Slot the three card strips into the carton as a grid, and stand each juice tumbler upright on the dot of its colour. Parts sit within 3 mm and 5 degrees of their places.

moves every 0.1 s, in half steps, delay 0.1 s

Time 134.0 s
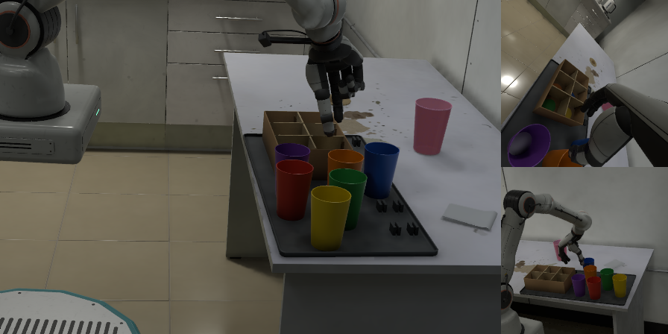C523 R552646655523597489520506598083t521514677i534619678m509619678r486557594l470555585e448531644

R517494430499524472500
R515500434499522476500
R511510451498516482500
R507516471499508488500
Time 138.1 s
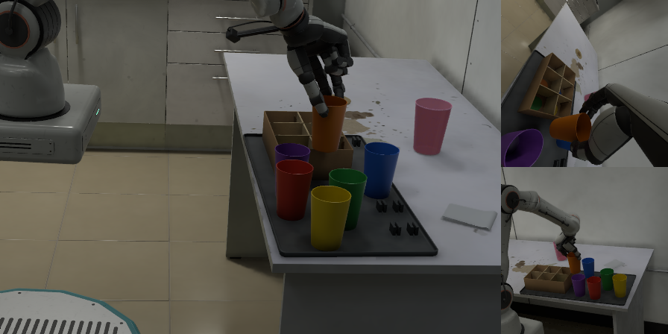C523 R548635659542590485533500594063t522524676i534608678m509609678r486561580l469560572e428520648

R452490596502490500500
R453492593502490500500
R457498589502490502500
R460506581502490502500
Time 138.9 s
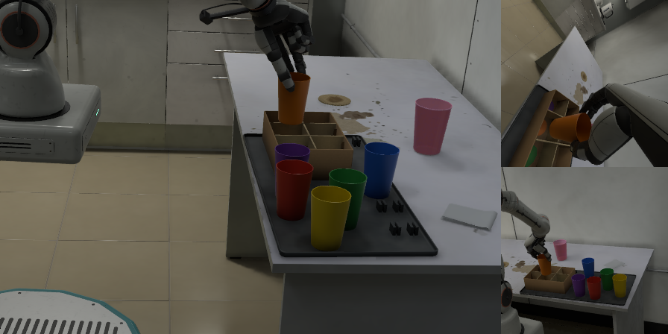C523 R532636693543590490522501598063t522524676i534608678m509609678r486561580l469560572e417516655

hold
hold
hold
R498514498
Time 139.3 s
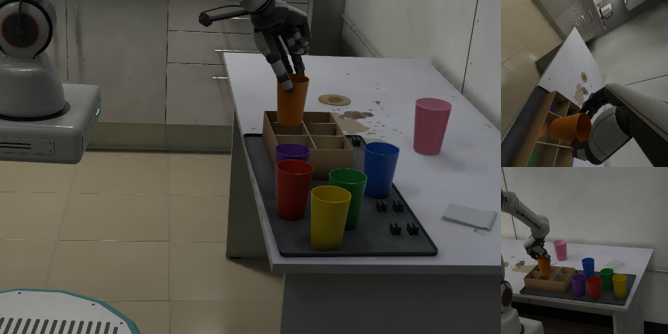C523 R531637694543590491521500598063t522524676i534608678m509609678r486561580l469560572e418516655

R498534498
R498558498
R498572498
R498568498
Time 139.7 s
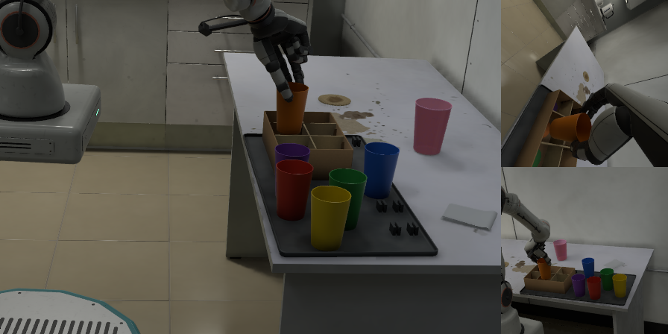C523 R531644694543590491521500598063t522524676i534608678m509609678r486561580l469560572e422518656

R498552498
R498536498500500498500
R498526498
hold
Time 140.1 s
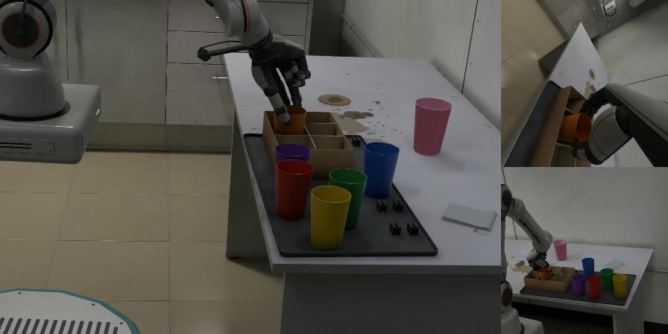C523 R531656693543590491521500598063t522524676i534608678m509609678r486561580l469560572e431521657

R498500498
hold
hold
Rt499507499i500498500m500495499
Rt500502500i500499500m500498500
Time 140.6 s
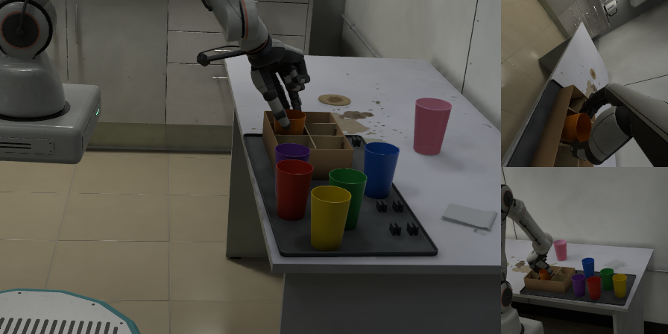C523 R531658693543590491521500598063t522524676i534608678m509609678r486561580l469560572e432521657

Rt500499500i500501500m500501500
Rt500499500m500501500
Rt500499500i500502500m500502500
Rt500498500i500503500m500502500
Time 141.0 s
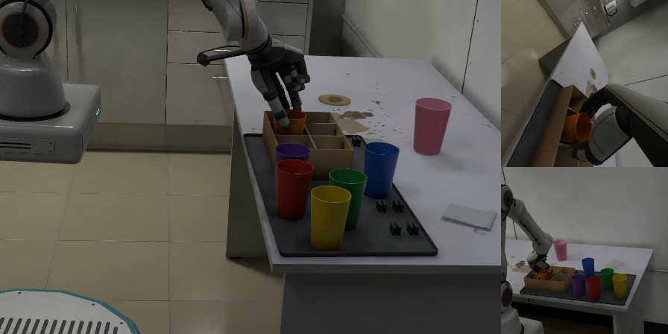C523 R531658693543590491521500598066t522522677i534609678m509610678r486561580l469560572e432521657

Rt500495500i500507500m500506500r500499502l500499502
Rt500494500i500507500m500506500r500500505l500500504
Rt500496500r500499506l501498505
Rr500499504l502497508
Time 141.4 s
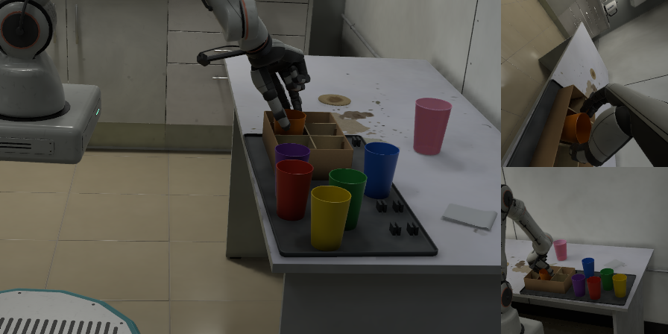C523 R531658693543590491521500598077t522517677i534615678m509616678r486560582l468559574e432521657

Rr500495506l501497506
Rr500497507l501498504
Rr500498505l500500503
Rl501500502
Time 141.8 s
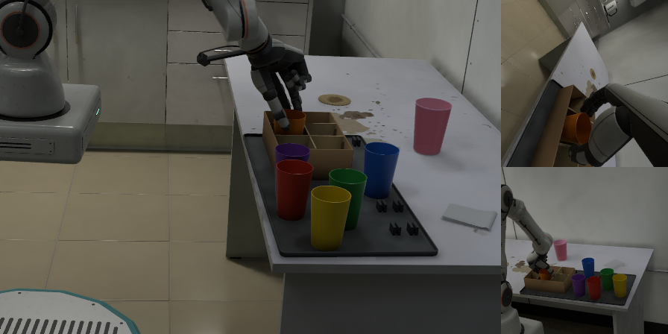C523 R531658693543590491521500598080t522516677i534617678m509617678r486556590l469556582e432521657

Rr500501502
R498496500t500498500i500502500m500502500
R498476500
R499456492
R510446463500508500500
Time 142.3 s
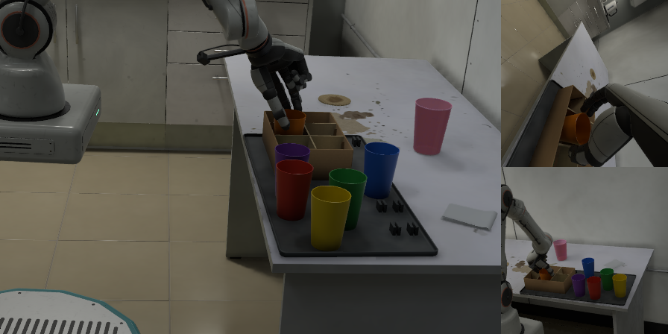C523 R531656693543590491521500598083t522514677i534618678m509619678r486557594l470556584e430521657

R521450431500518500500
R529462409500524500500
R530476398500526500500
R533486396500528500500
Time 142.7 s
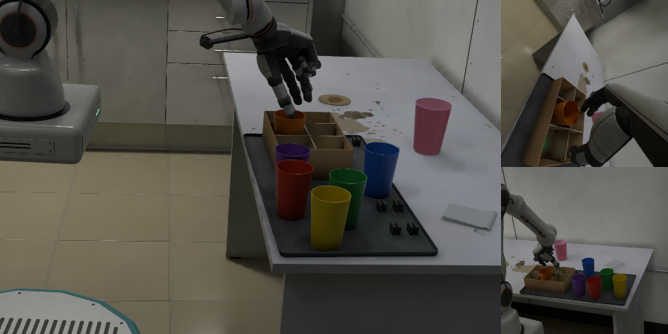C523 R535646681542590486532500595084t521514677i534619678m509619678r486557594l470556584e424518653

R533490394498528500500
R533494394498528500500
R533494394498528500500
R533498394498528500500
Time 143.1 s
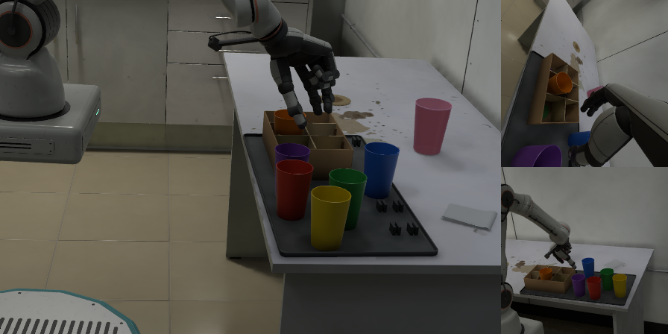C523 R542644658538590479550499586084t521514677i534619678m509619678r486557594l470556584e425519649

R533498394498528498500
R533500394498528498500
R533502396498526498500
R532504400498526500500
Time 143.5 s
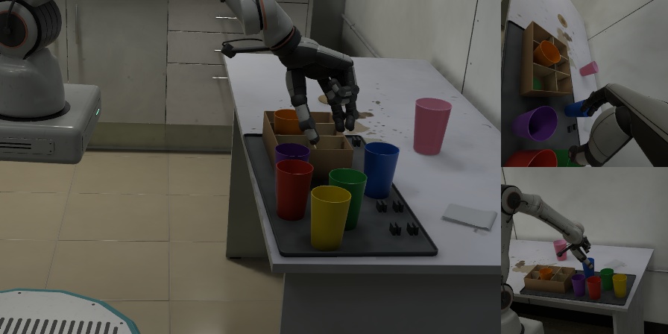C523 R549644634533590471567499574084t521514677i534619678m509619678r486557594l470556584e430521644

R530508406498526500500
R521514431498518498500
R514518458496510498500
R506510481498506498500
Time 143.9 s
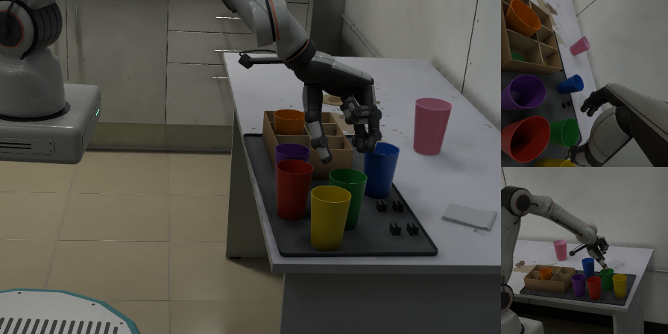C523 R555646615526590466579500562084t521514677i534619678m509619678r486557594l470556584e436524639

R502502496498502498500
hold
hold
hold
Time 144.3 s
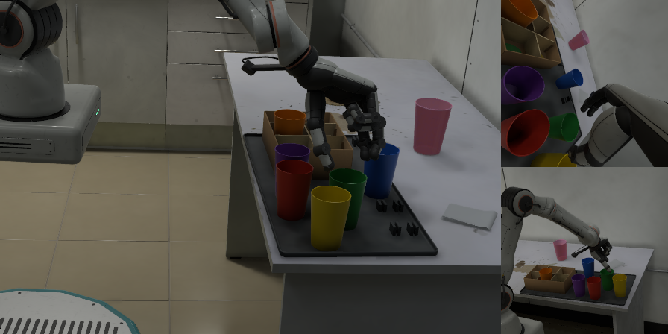C523 R556648612526590465580500560084t521514677i534619678m509619678r486557594l470556584e437525638

hold
R496512502
R496526504
R498538504
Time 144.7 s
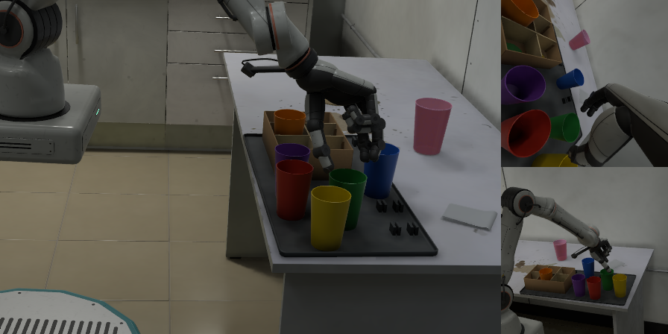C523 R556650613526590464580500560084t521514677i534619678m509619678r486557594l470556584e438526638

R498540502
R498534500
R498524500
R498510500
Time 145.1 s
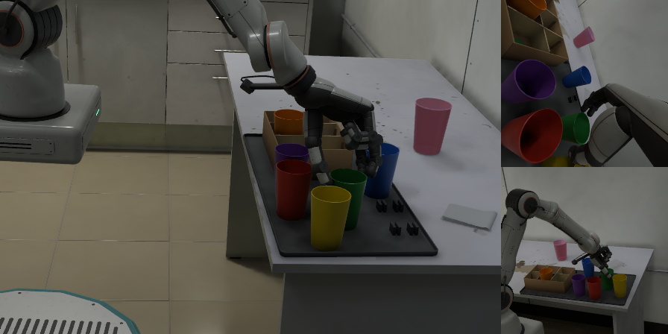C523 R556658613526590464580500560084t521514677i534619678m509619678r486557594l470556584e442528637

R498502500
hold
Rt500503500i500497500m500497500
Rt500509500i500492500m500491500
Rt500512500i500488500m500488500
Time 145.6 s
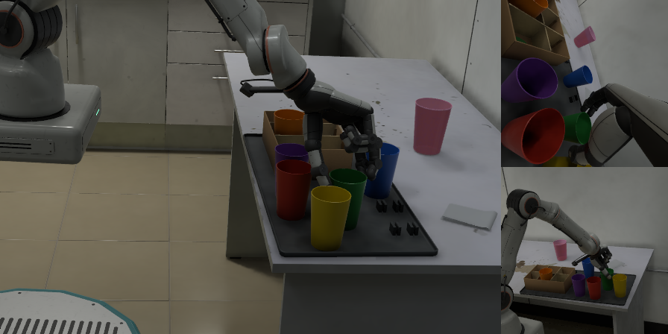C523 R556659613526590464580500560080t522515677i534617678m509617678r486557594l470556584e443529636

Rt500511500i500489500m500489500
Rt500502500i500499500m500499500r500500499
Rt500506499i499500499m500499498r500500496l500500497
Rt500509499i499499499m500498498l501500496
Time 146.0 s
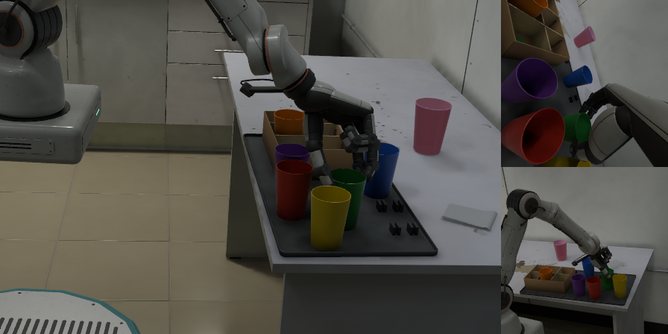C523 R556659613526590464580500560066t522522677i534609678m509610679r486557593l470556584e443529636

Rr500500496
Rt500509499i500494500m500494499r500500496l501501496
Rr500500496
Rm500493499r500501496l500501497
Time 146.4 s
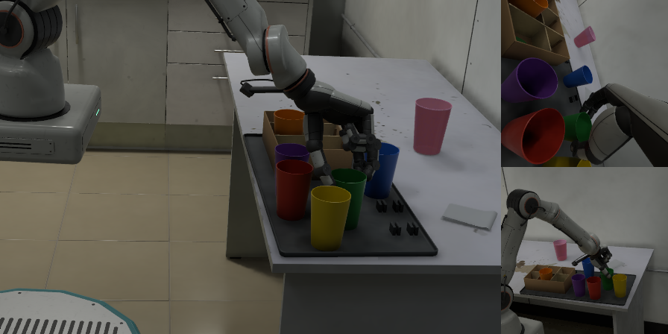C523 R556659613526590464580500560064t521524676i534609678m509610677r486557588l470556579e443529636

R498496500t501509499r499501496l500501497
R498478502
R496456504m499495499r499501496l500501497
R495430511500502502500
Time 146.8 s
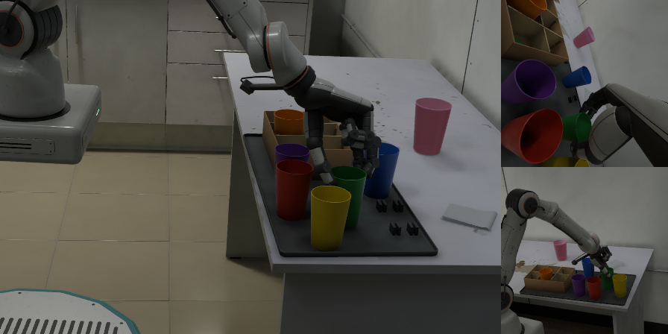C523 R556656613526590464580500560063t522524677i534608678m509608677r486558583l470558575e442528637

R492414519500502504500r500502497l500501498
R487412531501504506500
R482424544501506508500
R480438556499508508500r499502499
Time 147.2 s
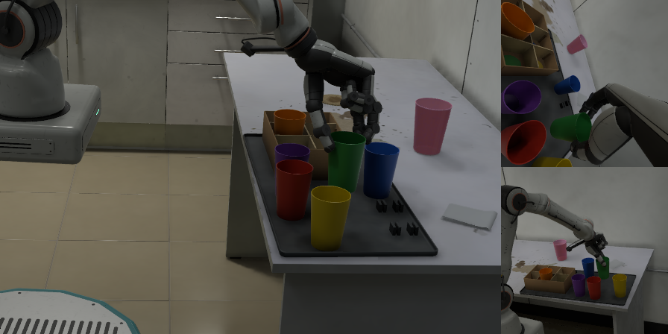C523 R554639618523590464581502558063t522524677i534608678m508608677r486559580l469559573e433522641

R477450569499510508500
R474462577501510508500
R471474584501512508500
R469484588499512506500
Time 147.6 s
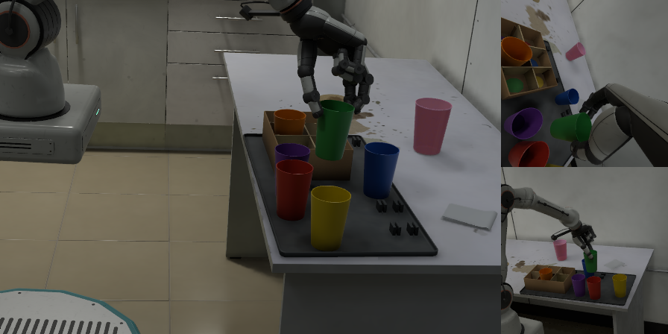C523 R549630634516591462585507552063t522524677i534608678m508608677r485561580l469559573e424518648

R469492586498512502500
R469496584500510500500
R470500580500510498500
R472504575499510494500
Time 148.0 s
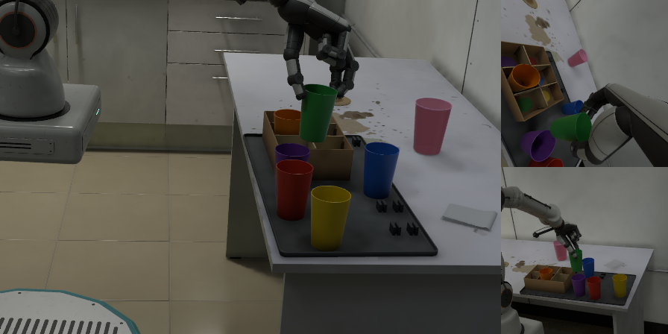C523 R542628652511591460589509545063t522524677i534608678m508608677r485561580l469559573e417516653

R473508571501510494500
R473514569501508494500
R475522565499508492500
R479528552499506492500
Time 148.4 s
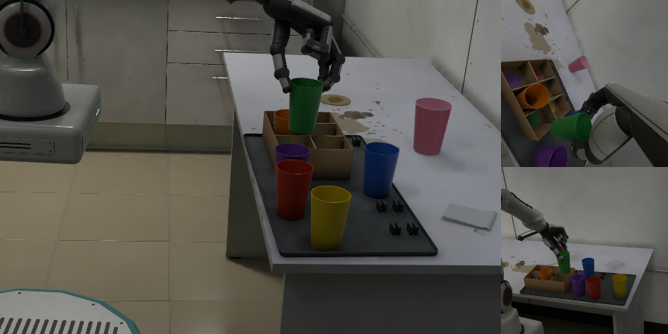C523 R537631667513590458592505539063t522524677i534608678m508608677r485561580l469559573e414515656

R486530536501504494500
R492526519
R495512507
Rt499510499m501496500l500500499
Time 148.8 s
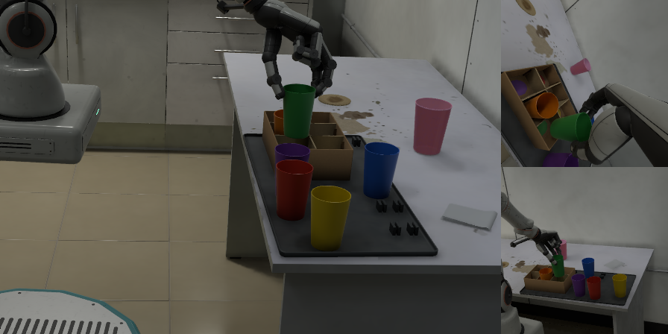C523 R534637674515589458593501536063t522524677i534608678m508608677r485561580l469559573e415516659

hold
hold
R500498498500502500500
R500500498
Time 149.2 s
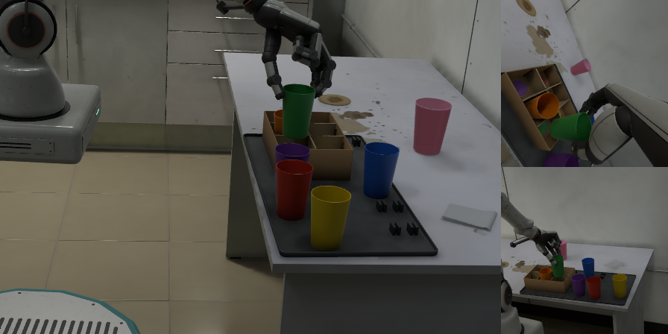C523 R534636674515590458593501536063t520524676i534608678m510609678r485561579l468559572e415516659

R498514498
R498532496
R498556496t502509499m499495499
R500570498
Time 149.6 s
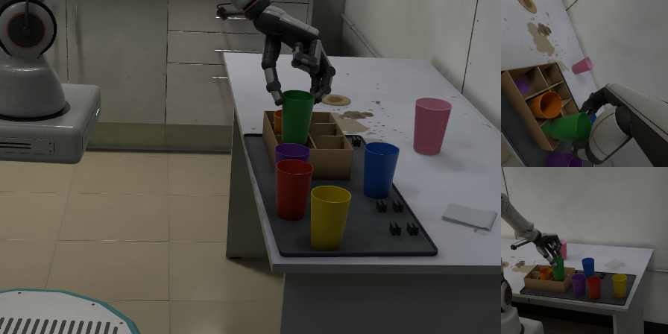C523 R534641674515589458593501536063t520524676i534608678m509609678r485561579l468559572e417517659

R498568500
R498554500502498498500
R498538498
R498526498
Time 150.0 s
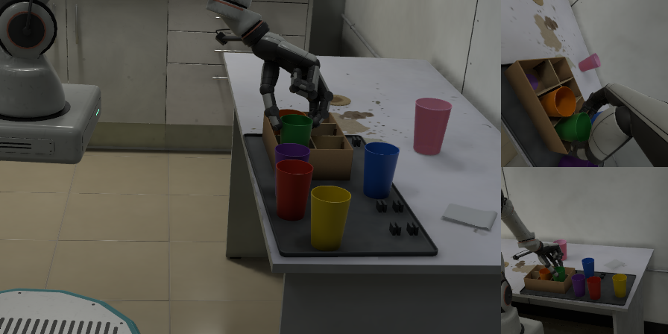C523 R534655674515590458593501536063t522524677i534608678m509609678r485561579l468559572e426520662

R498512498
hold
hold
hold
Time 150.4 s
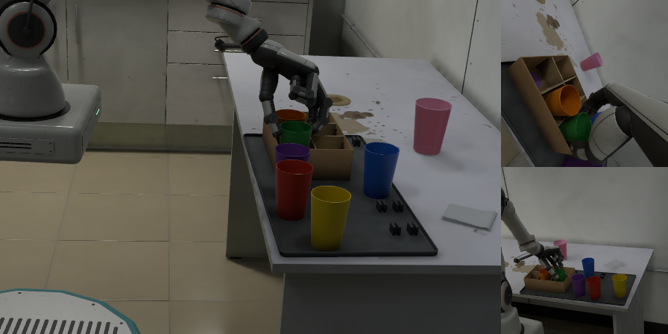C523 R534658674516590459593501536063t522524677i534608678m509609678r485561579l468559572e429521663

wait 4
Rt500505500i500498500m500497500
Rt500501500i500499500m500499500
Rt500499500i500501500m500501500
Rt500499500i500502500m500502500
Rt500498500i500503500m500502500
Rt500498500i500503500m500503500
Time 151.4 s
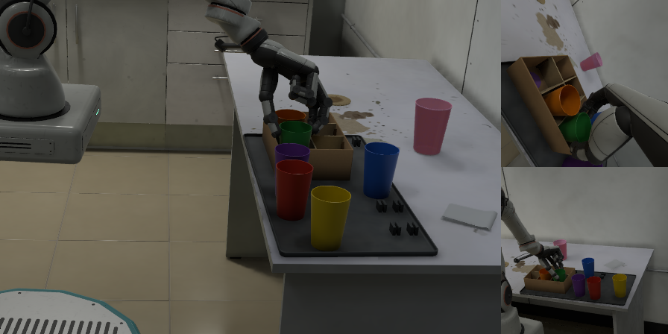C523 R534658674515590459593501536067t521522677i534610678m509611678r485561579l468559572e429521663

Rt500493500i500507500m500506500r500499502l500499502
Rt500495500r500497509l501497508
Rr500498506l501498505
Ri500501500r501496506l502497505
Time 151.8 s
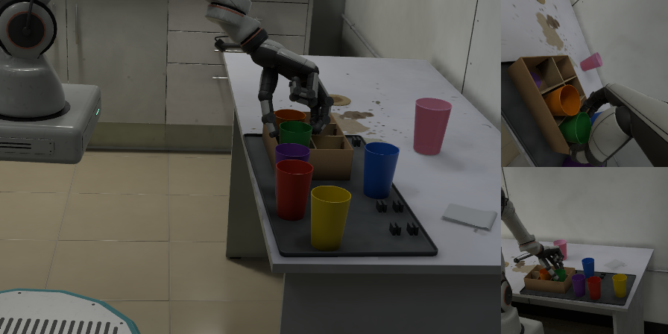C523 R534658674515590459593501536079t521516677i534617678m509617678r485558585l468557577e429521663

Rr501498505l502498504
Rr500498504
Rr500500503l501500503
Rr500501502
Rr500501502l500501502
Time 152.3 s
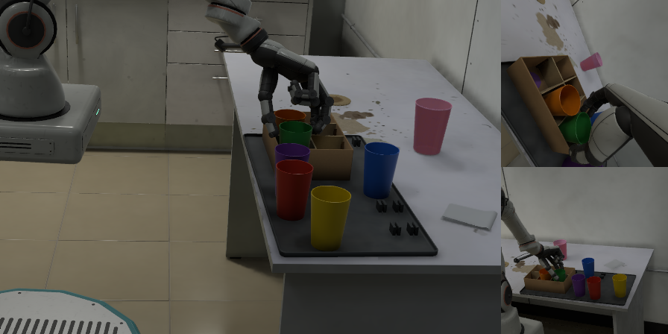C523 R534658674515590459593501536080t521516677i534617678m509617678r486556591l470554582e429521663

R500490496r500501502
R499470492500500502500l500501501
R502458482500500504500t500498500i500502500m500502500
R505460467501500508500
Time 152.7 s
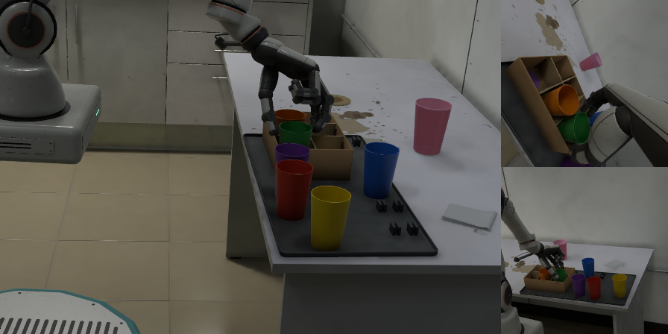C523 R534655673515590458593501536080t521516677i534617678m509617678r486557594l470555584e427520662

R506468459501500510500
R508468457501500510500
R507472453501500510500
R508478443501500510500
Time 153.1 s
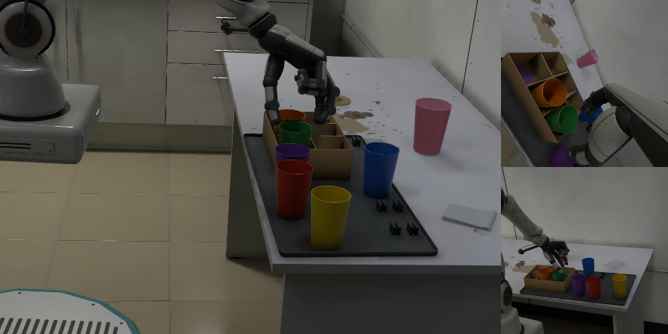C523 R535648666509591459593507536083t521514677i534619678m509619678r486557594l470556584e423518658

R509484435501498512500
R511486430501498512500
R511488416501498510500
R512490402501498508500
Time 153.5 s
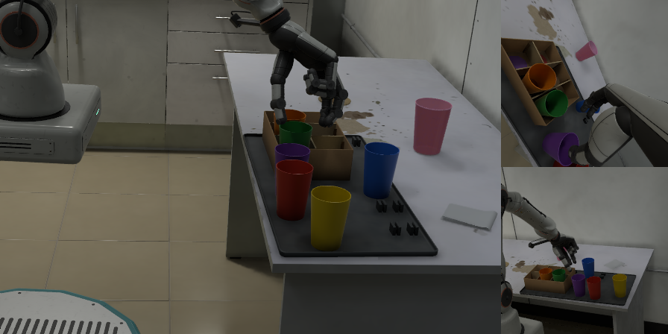C523 R537644653502592460592514537083t521514677i534619678m509619678r486557594l470556584e424518655

R513492392501498506500
R515496392500496502500
R513498392498496498500
R513498392497498494500
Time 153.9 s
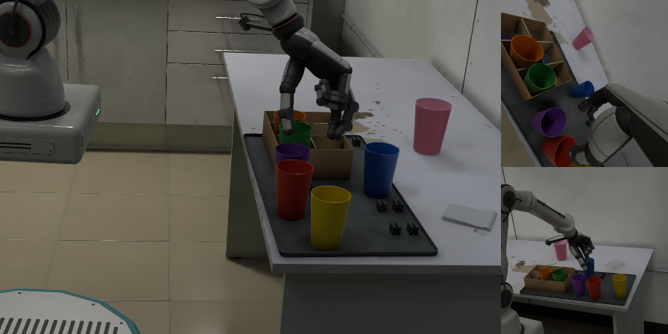C523 R541643631499592462590518539083t521514677i534619678m509619678r486557594l470556584e427520648

R511502396497498490500
R510504400497498486500
R505506415496498484500
R505506429496498484500
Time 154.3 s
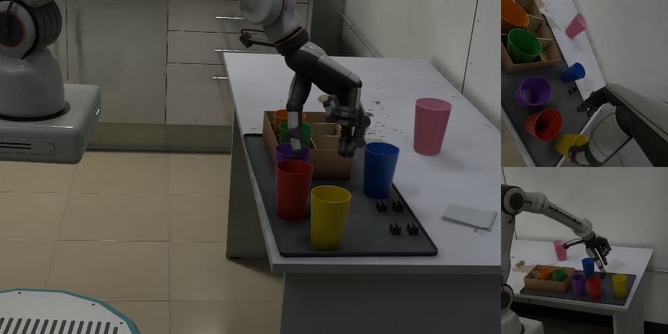C523 R544644609505592461591512541083t521514677i534619678m509619678r486557594l470556584e430521641

R504508441497498486500
R503512449497498488500
R502516458497498488500
R501514472497500490500
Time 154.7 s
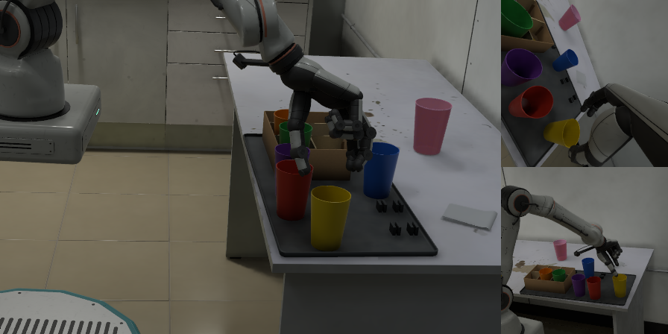C523 R546646595515591460591504542083t521514677i534619678m509619678r486557594l470556584e432523636

R501506488
hold
R498496502
hold
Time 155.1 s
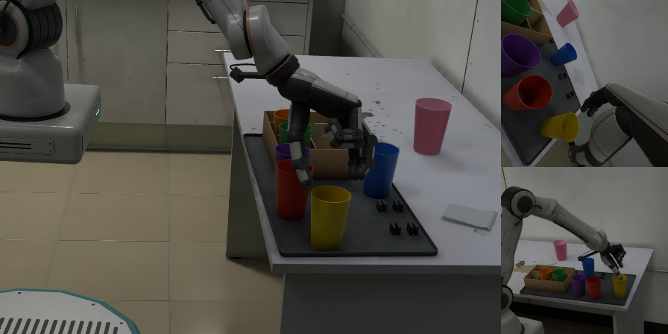C523 R546648591518589459591500542083t521514677i534619678m509619678r486557594l470556584e433524634

hold
hold
R498498502
R498498504
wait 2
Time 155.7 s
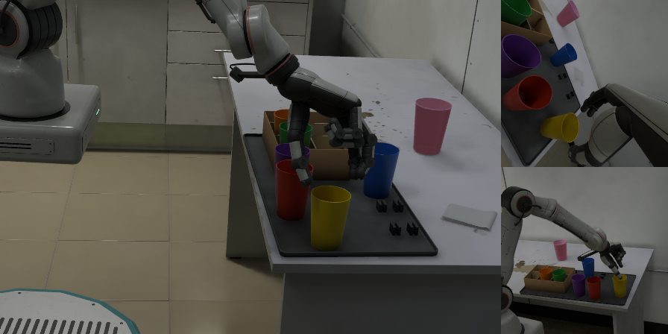C523 R546648591518589459591501542083t521514677i534619678m509619678r486557594l470556584e433524634

hold
R498510500
R498526502502500500500
R498538502
